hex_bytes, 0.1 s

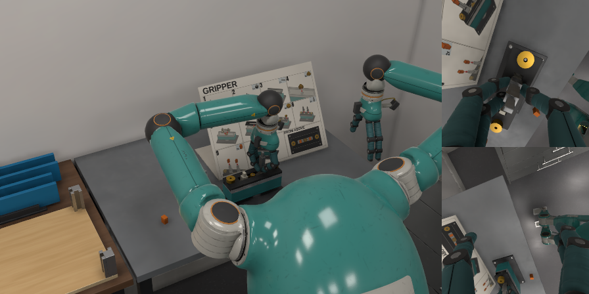R 415 872 1275, 0 100 -1, 20 -1 -98, 126, tips 0 -75 146, 12 74 147, -12 74 147. L 122 957 1266, -4 99 11, 73 11 -67, 5, tips 0 13 144, 12 -15 146, -12 -3 145. Base. Camera 1060, 0 57 82, 100 0 0

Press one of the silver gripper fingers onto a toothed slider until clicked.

8008008008008008000008008008008008008008008008007FE804823800800800FFF80080080080080D7F9800800800800800800
